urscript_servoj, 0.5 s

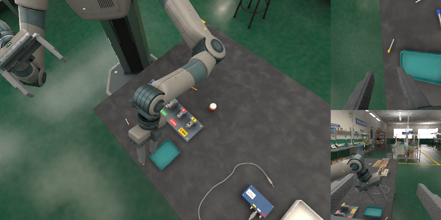R joints 40 20 -13 140 -129 75 21, 574 -49 364, 65 76 -7, 75 -65 -14, 128. L joints 63 34 -50 92 -124 87 -87, 769 217 108, 43 -17 -89, -66 61 -44, 48. Torso joints 653. Camera 891 339 793, -40 -7 -91, 1 100 -8
servoj([0.6938, 0.3424, -0.2270, 2.4505, -2.2559, 1.3045, 0.3669]) # right
rq_move(0) # right
servoj([1.1046, 0.6008, -0.8791, 1.6006, -2.1635, 1.5189, -1.5256]) # left
rq_move(159) # left
set_torso([0.653])

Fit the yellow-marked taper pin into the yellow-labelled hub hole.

servoj([0.6954, 0.3427, -0.2265, 2.4511, -2.2538, 1.3052, 0.3677]) # right
servoj([1.2714, 0.3953, -1.0920, 1.1991, -2.1167, 1.6416, -2.1365]) # left
